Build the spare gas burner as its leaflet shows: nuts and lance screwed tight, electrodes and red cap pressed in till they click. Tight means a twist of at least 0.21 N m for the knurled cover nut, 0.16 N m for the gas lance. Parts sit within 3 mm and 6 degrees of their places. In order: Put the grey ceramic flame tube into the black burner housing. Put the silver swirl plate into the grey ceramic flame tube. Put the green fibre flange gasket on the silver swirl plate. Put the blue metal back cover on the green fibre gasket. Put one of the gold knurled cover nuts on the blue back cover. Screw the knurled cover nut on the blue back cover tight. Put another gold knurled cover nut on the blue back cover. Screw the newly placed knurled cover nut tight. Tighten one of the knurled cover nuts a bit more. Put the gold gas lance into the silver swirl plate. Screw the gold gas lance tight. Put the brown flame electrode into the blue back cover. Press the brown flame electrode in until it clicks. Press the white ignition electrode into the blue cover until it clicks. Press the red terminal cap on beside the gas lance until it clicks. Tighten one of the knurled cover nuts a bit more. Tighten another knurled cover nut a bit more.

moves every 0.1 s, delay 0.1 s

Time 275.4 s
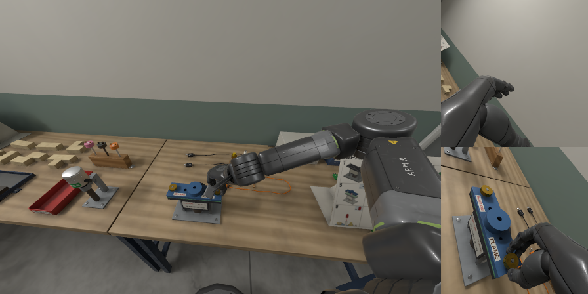C539 R497617330500600500441500581019t506529624i525562626m506564626r490543558l478541552e588548320 L433498296549508587584519450096t515512623i521394624m504394625r487393622l472396602e381516186 E485538

R501501500500515499500t508508499r500499500
R501500501500512499500t507508499m500495498r500499501l501500501
R502501501500507500500t507509499
Rt507511498i498494499m499492497
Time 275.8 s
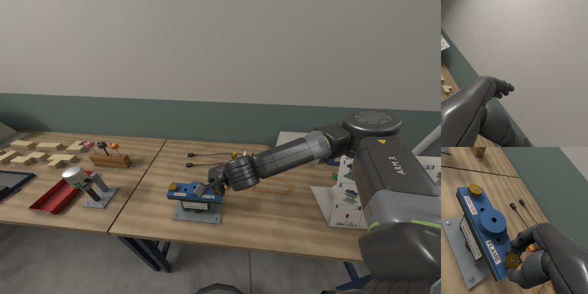C539 R497617330500600500455500589020t508529625i525562626m507565626r490542558l478541553e584549322 L433498296549508587584519450096t515512623i521394624m504394625r487393622l472396602e381516186 E485538

Rr500501499l500500499
Rr500501498
R502501501500503500500i499494498m500493498l500500498
R502501501500509500500t506509498i499495498m500494498
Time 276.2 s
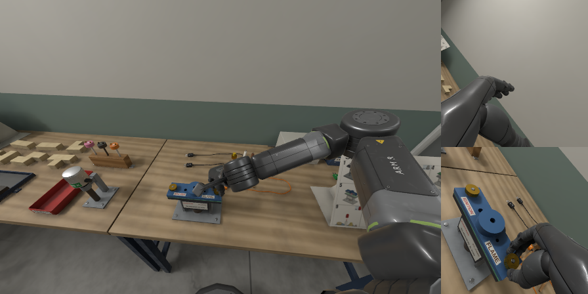C539 R497617330500600500457500590020t508529625i525562626m506565626r490543558l478541552e584549322 L433498296549508587584519450096t515512623i521394624m504394625r487393622l472396602e381516186 E485538

R501501501500513500500l501500500e485499505
R501501500500515500500t506508499r500499501
R500500500500512500500t507510498i498493498m499493497
Rt507513498i498492498m499492497r499500500
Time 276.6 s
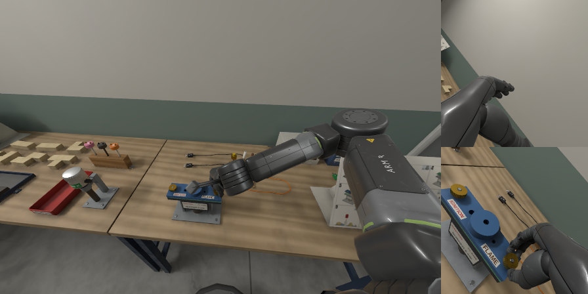C539 R497617330500600500473500596019t507529624i525563626m507564626r490542557l479541552e579549324 L433498296549508587584519450096t515512623i521394624m504394625r487393622l472396602e380516186 E485538

Rr500501499l500501500
Rt508513497l500501499
Rt508512498i498493498m500494498r500501498
Rt504506499i499497499m500497499r500500499
Rt500499500i500499500m500499500r500499501l500499501
Ri500501500m500501500
R501501500500499500500t501498500i500502500m500501500
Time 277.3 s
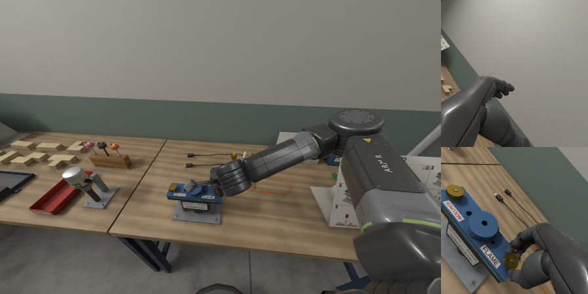C539 R497617330500600500476500597020t506529624i525563626m506564626r490542557l478541552e578549324 L433498296549508587584519450096t515512623i521394624m504394625r487393622l472396602e380516186 E485538

R501501500t501498500i500503500m500502500
Rt501497500i500503500m500503500
Rt505491500i500509499m500509499r500500502l501499502
Rt508492500i499509499m500510499r500498503l501498503
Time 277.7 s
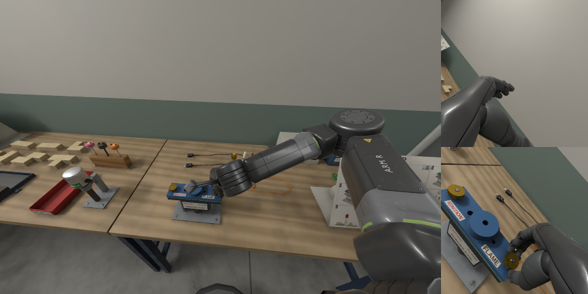C539 R497617330500600500475500597027t507526624i525567626m506568626r490542558l478541553e578550324 L433498296549508587584519450096t515512623i521394624m504394625r487393622l472396602e380516187 E485538

Rt510493500m500506499r500497504l501499505
R500499501t509496500i499501500m500499500r500498504 Le502505499
R500492501500498500500t507499500i499498500r500499503l500500503
R500483500500495500500t502502500i499501500m500501500r500501504l500500503
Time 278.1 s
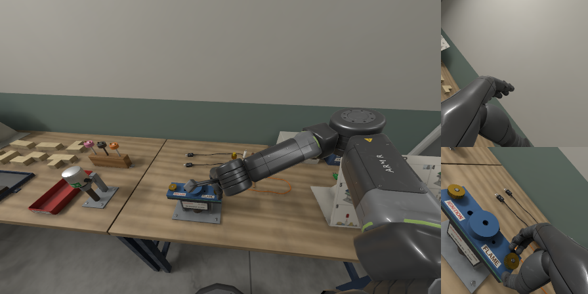C539 R497616330500600500475500597039t517519624i524573625m506573625r490539563l479539557e578548324 L434497296549508587584519450096t515512623i521394624m504394625r487393622l472396602e381515186 E485538

R495476501500490500500t499511499i499498500m500499500r500501502l500500501
R489477501500485500500t498519496i499494499m500495498r500501498l500501498
R483481503500482500500t497500500i500500501m500499500r500500501l500500501
R481487503500481500500i501501501
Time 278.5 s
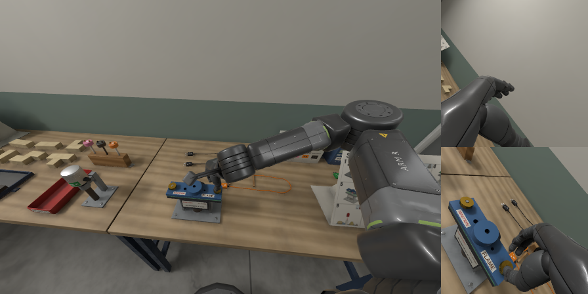C539 R494606330500600500459500591023t517532622i523569625m506570624r490540564l478540558e581544323 L434496296549508587584519450096t515512623i521394624m504394625r487393622l472396602e381516186 E485538

R480491503500481500500r500500502l500500501
R479493503500481500500r500500501l500500501e492494501
R478495503500481500500
R478496503500481500500
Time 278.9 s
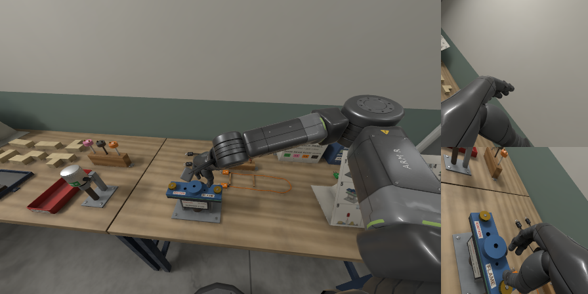C540 R484602331501600500433500574035t515522624i524572626m506572625r490540566l478539560e578541323 L434496296549508587584519450096t515512623i521394624m504394625r487393622l472396602e381515186 E485538

R478496503500481501500
R478498502499481501500
R478499503499481500500
R478499503500481500500
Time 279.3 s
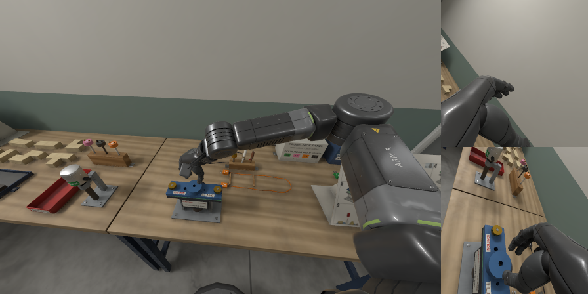C540 R474601332501600500415501553035t515522624i524572626m506572625r490540566l478539560e573541324 L434496296549508587584519450096t515512623i521394624m504394625r487393622l472396602e381515186 E485538

R478499503500481500500e485500504
R479500502500481500500
R479501502500481501500
R480503502500481501500
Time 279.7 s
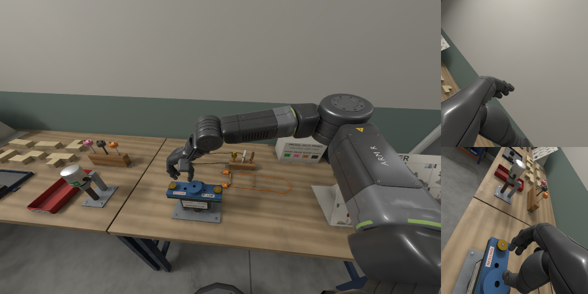C540 R465602332501600500404501527035t515522624i524572626m506572625r490540566l478539560e566543326 L434496296549508587584519450096t515512623i521394624m504394625r487393622l472396602e381516186 E485538

R482504503500481500500
R483506503500481500500
R485509502501481500500
R488512501501482501500
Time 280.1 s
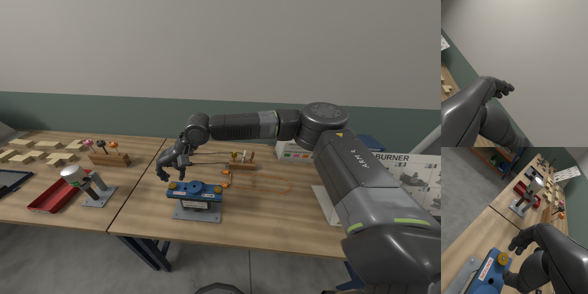C540 R457605333501600500400501500035t515522624i524572626m506572625r490540566l478539560e558550328 L434496296549508587584519450096t515512623i521394624m504394625r487393622l472396602e381516186 E485538

R493512501500486501500
R498511501500491500500e492510501
R501506501e498502500
R501502500
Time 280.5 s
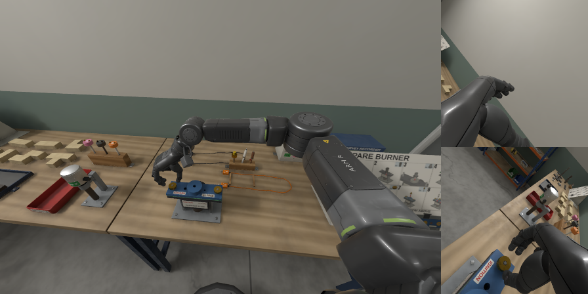C540 R455609333501600500401501486035t515522624i524572626m506572625r490540566l478539560e555554328 L434496296549508587584519450096t515512623i521394624m504394625r487393622l472396602e382515186 E485538

hold
hold
R501505500
R501510499500500501500
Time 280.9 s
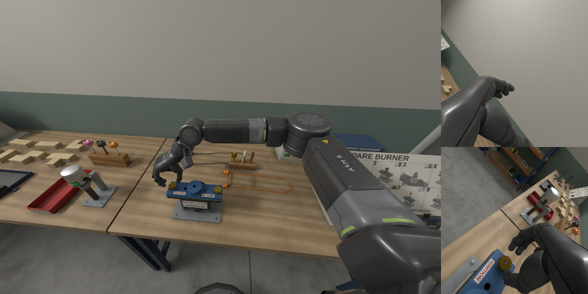C540 R455609334501600500401501486035t515522624i524572626m506572625r490540566l478539560e555554328 L434496296549508587584519450096t515512623i521394624m504394625r487393622l472396602e381516186 E485538

R502514499
R502513500
R501508501
hold
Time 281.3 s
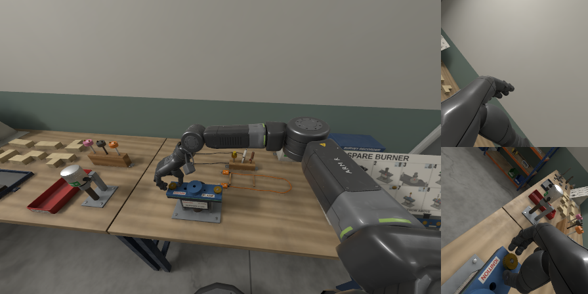C540 R455615333500600500401500486035t515522624i524572626m506572625r490540566l478539560e555558328 L434496296549508587584519450096t515512623i521394624m504394625r487393622l472396602e381515186 E485538

R501499500
hold
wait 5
Rt500505501i500493500m500495501
Rt500510501m500490501
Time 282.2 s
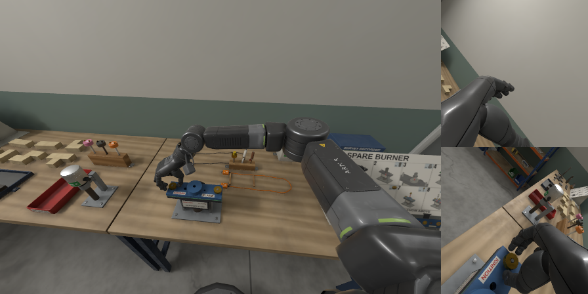C540 R455615333500600500401500486035t515522624i524572626m506572625r490540566l478539560e555558328 L434496296549508587584519450096t515512623i521394624m504394625r487393622l472396602e381516186 E485538

Rt500510500i500493499m500489500
Rt500500499i500494500m500494500
Rt501508498i499495499m500497498l501500499
Rt502521494i498490497m500492496r500500498l501500498
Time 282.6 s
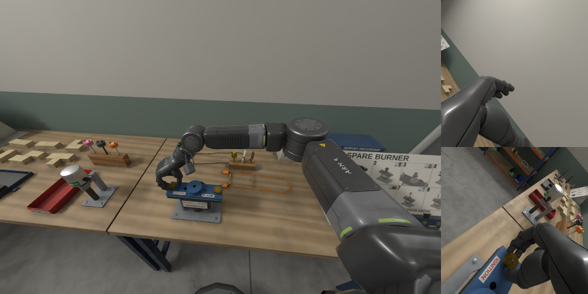C540 R455615333500600500401500486023t515526625i524564626m506564626r490540566l478539560e555558328 L434496296549508587584519450096t515512623i521394624m504394625r487393622l472396602e381516186 E485538

Rt503533488i497486494m500487493r500500497l501500497
R502499501500505500500t504536485i498484494m500486493
R501499501500511500500t503534486i498483494m499485493r500500497l500500497
R501499500500517500500r500500497
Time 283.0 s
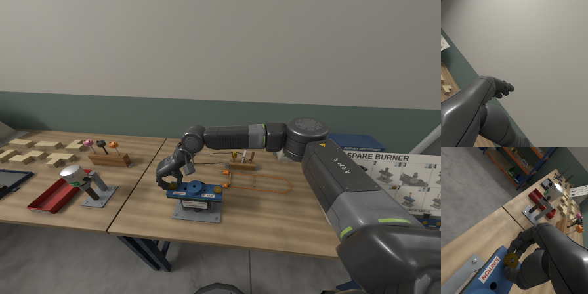C540 R455615334500600500400500491019t515529624i525564625m507563625r490540563l479539557e555556328 L434496296549508587584519450096t515512623i521394624m504394625r487393622l472396602e381516186 E485538

R501499500500521501500t504532487l500500498e503481499
R500499501500523501500t505530488i496485495m500486494r500500497l501501498
R500499501500522500500t507528490i496487496m500487495l501501498
R501499501500519500500t508526491i497488496m500488495r500501497l500501498
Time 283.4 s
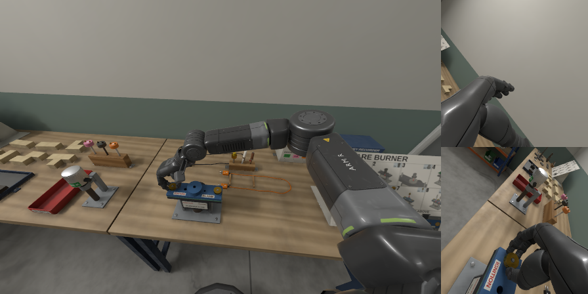C539 R455616334500600500401500516018t511529624i525562625m505563625r491540561l479540555e556552329 L433497296549508587584519450096t515512623i521394624m504394625r487393622l472396602e381516186 E485538

R501499502500515500500t509525491i497489496m500488495l500500498
R501499502500509500500t510523492m500489495l500500498
Rt510521493i497490497m500490496r499501498l500501498
hold
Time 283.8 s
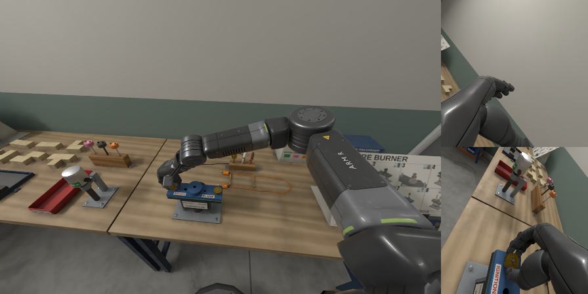C539 R455616334500600500407500536019t511529624i525562625m506564625r491541558l479540552e555550328 L434497296549508587584519450096t515512623i521394624m504394625r487393622l472396602e381516186 E485538

Rr499501499
R501499501500502500500t509522493r500502499
R501499501500506500500
R500499501500510500500
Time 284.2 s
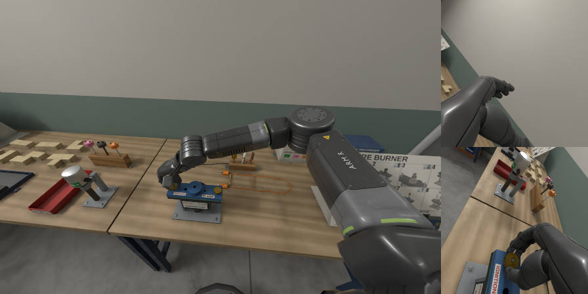C539 R455616334500600500407500537020t513529624i525563626m506564625r490542556l478542551e555550328 L434497296549508587584519450096t515512623i521394624m504394625r487393622l472396602e381516186 E485538

R500499501500515500500
R501499501500520500500t509523493i497489496e491496500
R501499501500522500500
R501499501500522500500
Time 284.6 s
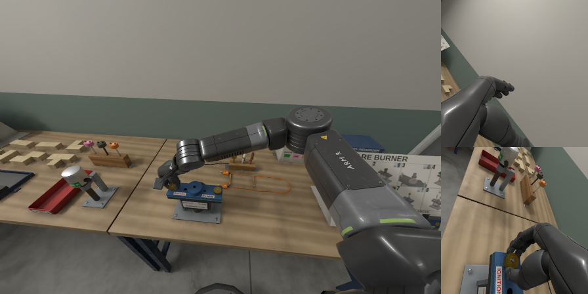C539 R455615333500600500418500558020t513528624i524563625m507564625r490543556l478542551e552549328 L434496296549508587584519450096t515512623i521394624m504394625r487393622l472396602e381516186 E485538

R501499501500519500500t510524492
R502499501500514500500
R502499501500508500500
R501499501500504500500t512525491m499488495
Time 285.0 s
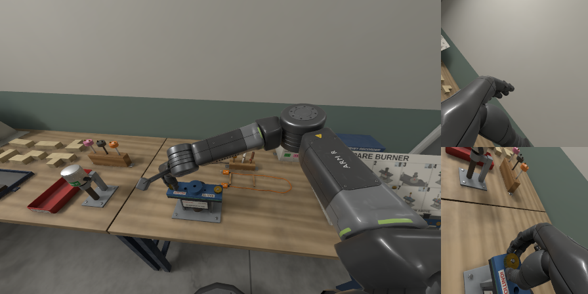C539 R455615333500600500434500575020t512528624i524563625m507564625r490543556l478542551e549549328 L434496296549508587584519450096t515512623i521394624m504394625r487393622l472396602e382515186 E485538

hold
hold
R501499501500506500500t513526491i498488496
R501499500500511500500t513526491
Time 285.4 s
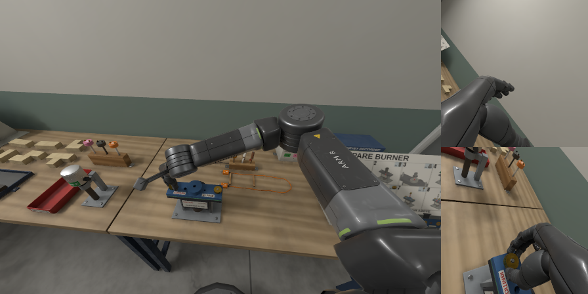C540 R455615334500600500436500577020t514528624i524564625m506562625r490543556l478542551e548549328 L434496296549508587584519450096t515512623i521394624m504394625r487393622l472396602e382515186 E485538

R499499499500513500500i497486495m499491496
R499499499500513500500e488498499
R499499499500509500500m499492497
hold
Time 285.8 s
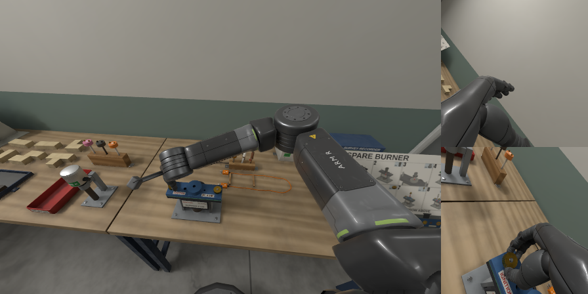C540 R455614333500600500450499587019t518528625i524563625m505562624r490543556l478542551e544548328 L434495296549508587584519450096t515512623i521394624m504394625r487393622l472396602e382515186 E485538

Rt505527490
hold
Rt503521493i499490497m501493497
Rt501507498i499496499m500497499
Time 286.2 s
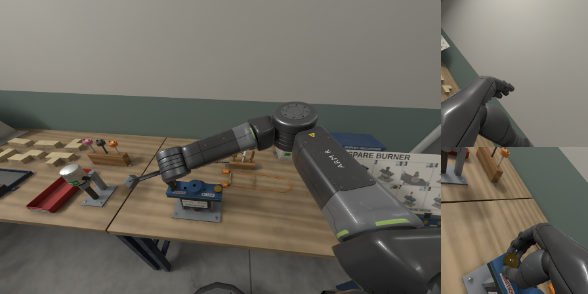C540 R455614333500600501451500587019t518528625i524563625m505562625r490543556l478542551e544548327 L434495296549508587584519450096t515512623i521394624m504394625r487393622l472396602e382515185 E485538

R500499501499500500500t500499500i500501500m500501500
Rt501499500i499501500
R501500500500499500500t501499500i500502500m500502500
Rt501499500i500503500m500503500
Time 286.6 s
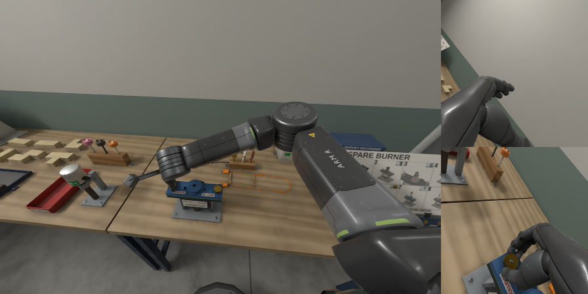C540 R455614333500600500451500587024t518525625i523565625m505563625r490543556l478542551e544548327 L434495296549508587584519450096t515512623i521394624m504394625r487393622l472396602e382515185 E485538

Rt500495500i500506500m500506500r500499501l500499501
Rt498495499m501506500r500499502l501497503
Rt497498499r500498506l500498505
R501498500r500499504
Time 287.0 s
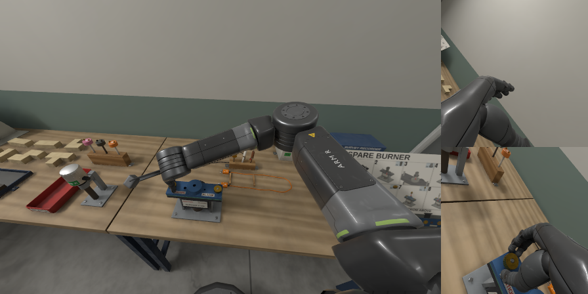C540 R455614333500600500450500587034t518521625i523570625m505569625r490542557l479540553e544548327 L434495296549508587584519450096t515512623i521394624m504394625r487393622l472396602e382515185 E485538

R501491500l500500503
R503483502501500501500t499498500i500502500m500503500r500500502
R510477507505500503500l501500502
R519475514510500506500r500500502
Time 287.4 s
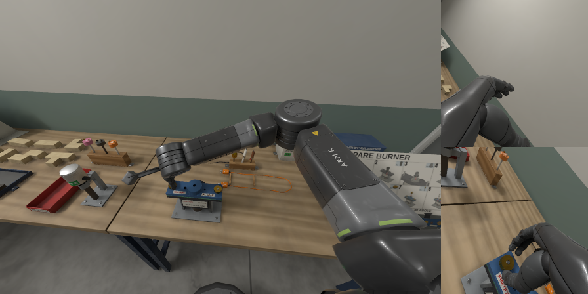C540 R456610334499600501450498587036t516521624i523572625m506572625r490541562l478539556e545546327 L434495296549508587584519450096t515512623i521394624m504394625r487393622l472396602e382515185 E485538

R526481520514499508500r500500502l500500502e534493500
R528491522516499509500r500500502l500500502e536500500
R529499522516499509500r500500502e537509498
R529503523516499509500r500500502e537515497
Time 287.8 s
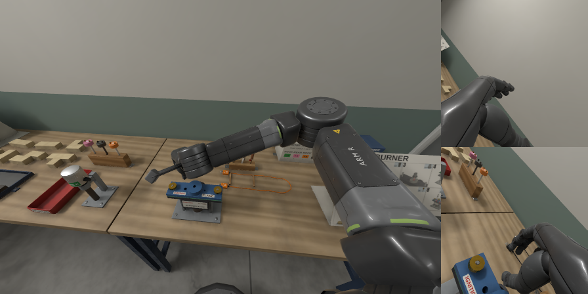C539 R467605344486596524451472582038t515520624i523573625m506573625r490541564l478539559e562546327 L434496296549508587584519450096t515512623i521394624m504394625r487393622l472396602e381515186 E485538

R530502525517499509500e540518495
R533504527516499509500e544520492
R538506531514499507500e545520488
R540505535510498505500e546513484
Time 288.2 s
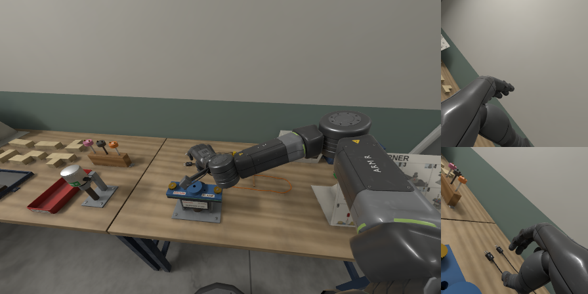C540 R480606356475586544455449573038t515520624i523573625m506573625r490541566l479539559e579554324 L433496296549508587584519450096t515512623i521394624m504394625r487393622l472396602e381516186 E485538

R542505538504498501500e540503483
R541505540498499498500e534493484
R538504539491499494500e522481488
R534502536487499491500e510470492 Le501499500
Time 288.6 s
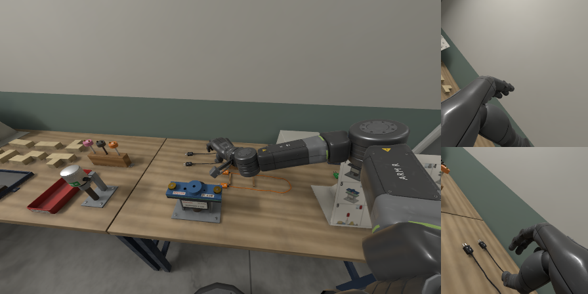C540 R496608372476587542451451573038t515520624i523573625m506573625r490541566l479539559e592551318 L434496296549508587584519450096t515512623i521394624m504394625r487393622l472396602e381516186 E485538

R530502531484499491500e498463496
R526501529484499491500e490463499
R522502525485500491500e485469501
R519503522487500492500e483478503
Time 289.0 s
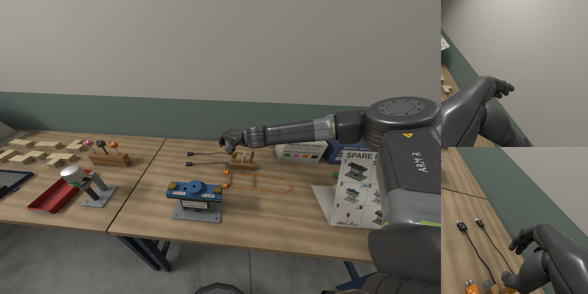C540 R507610383486596524446472579038t515520624i523573625m506573625r490541566l479539559e591541317 L434496296549508587584519450096t515512623i521394624m504394625r487393622l472396602e381516186 E485538

R519507520488500493500e483488505
R520511522487499492500e487504507
R518516520487499493500e491522510
R512519512491499496500e495526509
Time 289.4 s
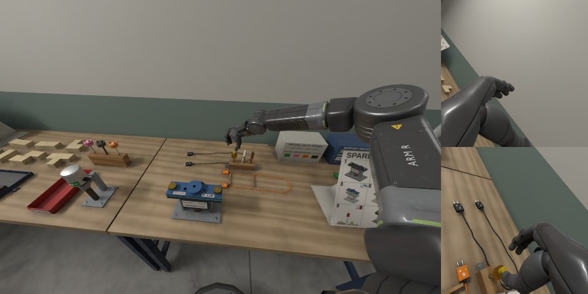C539 R516613391497600506444493582038t515520624i523573625m506573625r490541566l479539559e585536319 L434496296549508587584519450096t515512623i521394624m504394625r487393622l472396602e381515186 E485538

R506517505496499498500e498519505
R502509501499500499500e498509503
Re499502501
R500499499
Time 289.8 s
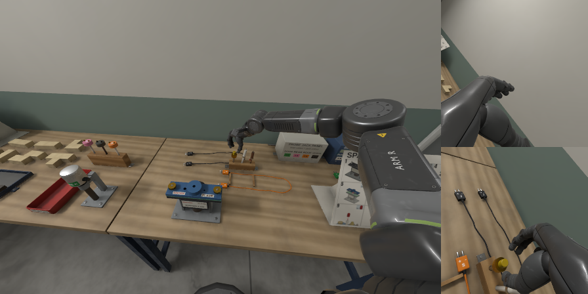C540 R518619393500600500443500582038t515520624i523573625m506573625r490541566l479539559e583543321 L434496296549508587584519450096t515512623i521394624m504394625r487393622l472396602e381515185 E485538

hold
hold
hold
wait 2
R499506499
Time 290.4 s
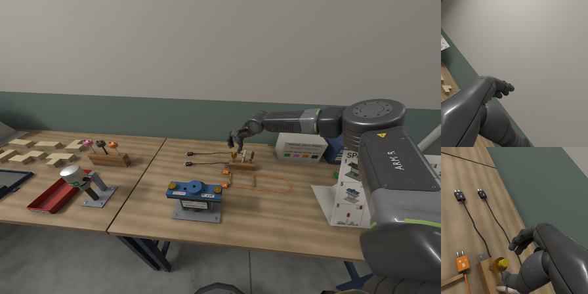C540 R518619393500600500443500582038t515520624i523573625m506573625r490541566l479539559e583543321 L434496296549508587584519450096t515512623i521394624m504394625r487393622l472396602e381515185 E485538

R498512499500499500500e501513502
R498517499e500515501
R500518500e498511502
R500516500e497508502
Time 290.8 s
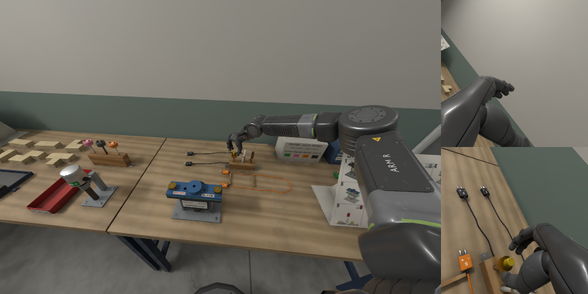C540 R517626393500600500443500582038t515520624i523573625m506573625r490541566l479539559e583548322 L434496296549508587584519450096t515512623i521394624m504394625r487393622l472396602e381515185 E485538

R500514500
R500507500
hold
hold
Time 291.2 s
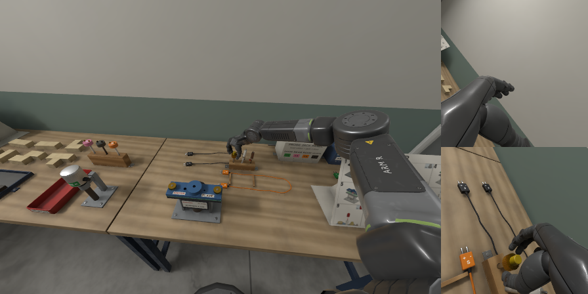C540 R518629393500600500443500582038t515520624i523573625m506573625r490541566l479539559e582550322 L434496296549508587584519450096t515512623i521394624m504394625r487393622l472396602e381515185 E485538

Rt500502500i500497500m500498500
Rt500504500i500495500m500496500
Ri500495500m500496500
Rt500504500i500495500m500496500
Rt500503500i500495500m500496500
Rt500503500i500495500m500496500
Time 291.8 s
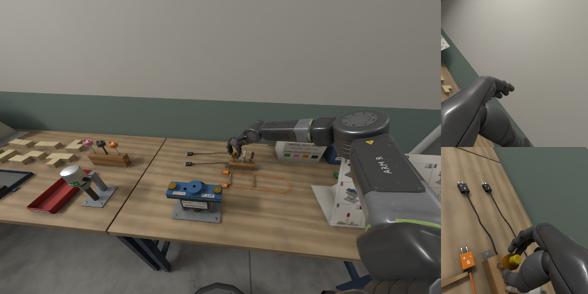C540 R518629393500600500443500582030t515524624i523567625m506569625r490541566l479539559e582550322 L434496296549508587584519450096t515512623i521394624m504394625r487393622l472396602e381515185 E485538

Rt500503500i500495500m500496500
Rt500499500i500499500m500496500
Rm501496500
Rm501495500
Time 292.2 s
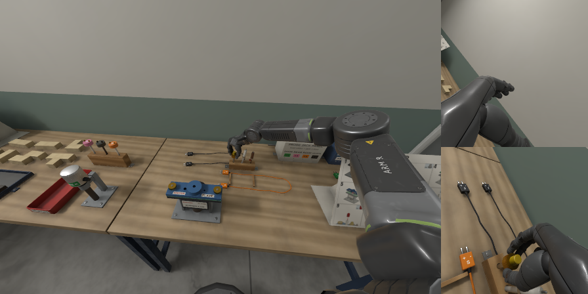C540 R518629393500600500443500582024t515524624i524564626m506564625r490541566l479539559e582550322 L434496296549508587584519450096t515512623i521394624m504394625r487393622l472396602e381515185 E485538

Rm500498500
Rt500507499i500496499
Rt501511498i500494498m499498498r500500497l501500498
Rt501512498m500497498
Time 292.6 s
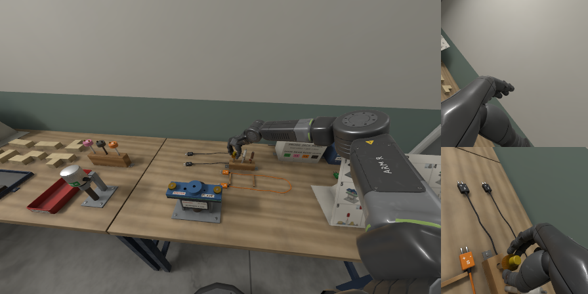C540 R518629393500600500443500582024t515524624i524563626m506562626r490541566l479539559e582550322 L434496296549508587584519450096t515512623i521394624m504394625r487393622l472396602e381515185 E485538

Ri499494499m500495498l501500497
Rr500500497l501500497
hold
Rr500500497l500500498
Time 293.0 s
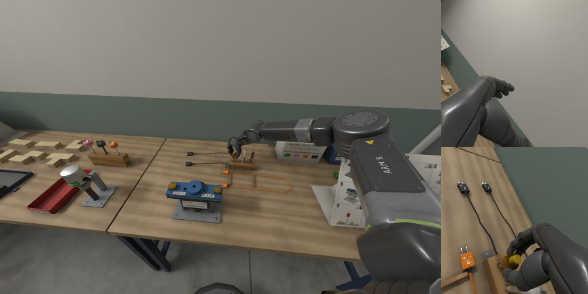C540 R518629393500600500443500582021t515526624i524562626m506562625r490541562l479539556e582550322 L434496296549508587584519450096t515512623i521394624m504394625r487393622l472396602e381515185 E485538

Rr500500497l500500498
R500498500
R500491500r499501497l500501498
R500482500
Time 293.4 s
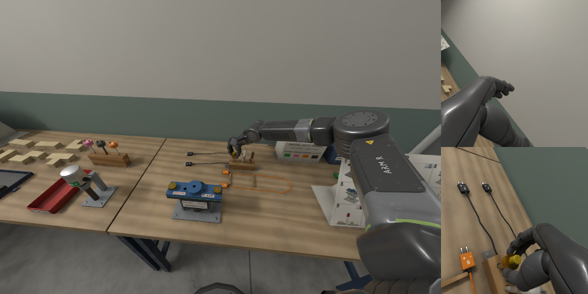C540 R518629393500600500443500582021t515526624i524562626m506562625r491540559l479539553e583550322 L434496296549508587584519450096t515512623i521394624m504394625r487393622l472396602e381515185 E485538

R500471499
R499463498500499500500t500511498i499494498r500501499l500501499
R497459494500497499500t501512497i499493498m500495498
R492460488500493500500t501514496i499493497m500494497r500501499l500501499e506481494
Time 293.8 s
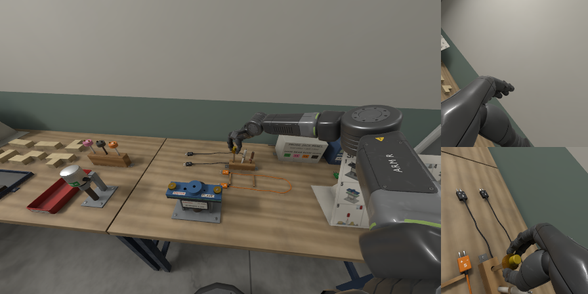C540 R517619393500600500442500582021t515526624i524562626m506562625r490541557l479540552e585546321 L434496296549508587584519450096t515512623i521394624m504394625r487393622l472396602e381515185 E485538

R486463480500488500500r500501499l500501499
R482467474500484500500i498493497
R480474470500482500500
R478479468499480500500
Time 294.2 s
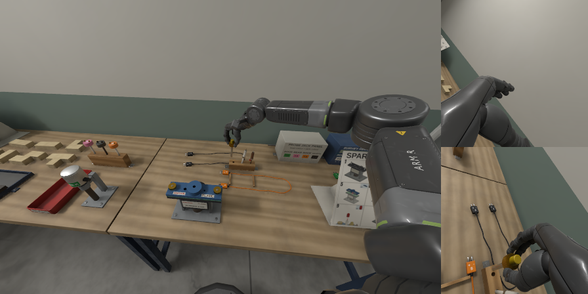C540 R511603384500600500428500569021t515526624i524562625m506562625r490543556l478542551e588539318 L434496296549508587584519450096t515512623i521394624m504394625r487393622l472396602e381516186 E485538

R478484468499480500500
R478486467500480500500
R478487467500481500500e497498501
R477487468499481500500e494497502
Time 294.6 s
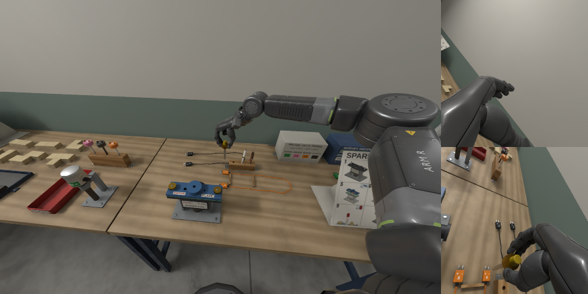C540 R502596370500600501411500546021t515526624i523562625m506562625r490543556l478542551e588539318 L434496296549508587584519450096t515512623i521394624m504394625r487393622l472396602e381516186 E485538

R477487468499480500500e492497503
R478487468500480500500e492497503
R478487468500480500500
R478487467499480500500
